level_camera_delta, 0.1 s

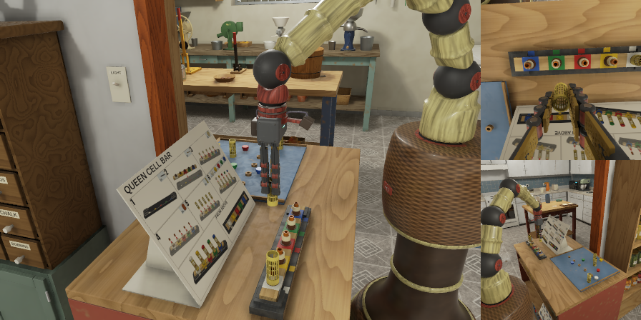R 62 428 793, 0 100 1, -31 1 -95, 24. Base. Camera 595, -2 42 91, 100 4 0

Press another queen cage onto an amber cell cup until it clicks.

R502497441499500500490 B500500500
